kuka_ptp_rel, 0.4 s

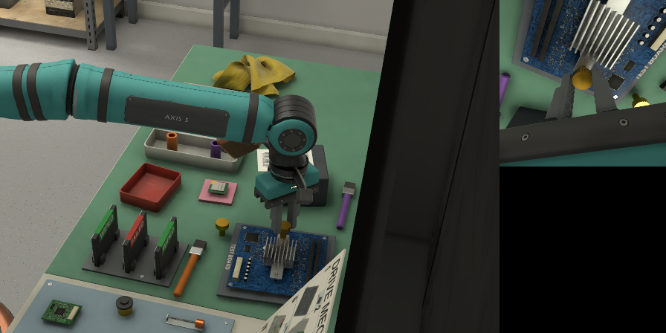R joints -16 21 77 0 82 -121, 840 222 62, 0 0 -100, -68 -73 0, 24. Camera 1078 -896 1056, -21 77 -60, 96 29 3

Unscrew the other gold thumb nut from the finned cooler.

PTP_REL {A1 0.00, A2 0.12, A3 -0.17, A4 -0.11, A5 0.16, A6 -30.41}
GRIP(0.3)
